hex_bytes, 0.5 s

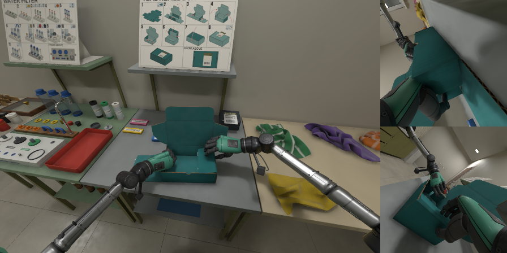R 96 487 392, -45 85 28, -88 -48 2, 34, tips 15 22 125, 21 71 126, 4 71 125, -13 72 121, -27 74 109. L -106 510 421, 0 35 94, -100 0 0, 0, tips 18 -36 107, 19 -50 108, 7 -45 62, -10 -43 56, -22 -42 51. Base. Head 4 38. Camera 561, 0 63 77, 100 0 0

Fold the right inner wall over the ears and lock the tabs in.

83C7CF8DFC437FC6D5A927F98147F2800800800800800800800800800800800800800800800800800800FFF800800800800800800800800800800800800800800800800800800800800
